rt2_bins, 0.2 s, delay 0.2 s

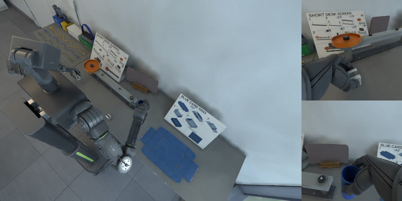R 425 -244 253, 14 54 -83, 97 -24 1, 45, tips 12 9 104, 18 66 105, 3 67 105, -11 63 102, -23 62 91. L 313 419 79, -3 -57 -82, -100 5 0, 24, tips 13 -19 105, 18 -56 105, 3 -56 105, -10 -55 103, -24 -52 92. Base. Camera 2 -531 1251, 43 22 -87, 63 -77 12

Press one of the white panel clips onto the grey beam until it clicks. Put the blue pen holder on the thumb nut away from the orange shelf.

0 138 159 120 128 129 145 160 128 128 128 128 128 128 128 128 128 128 128 128 128 128 128 128 128 128 128 128 128 226 128 128 128 128 128 128 128 128 128 128 128 128 128 128 128 128 128 128
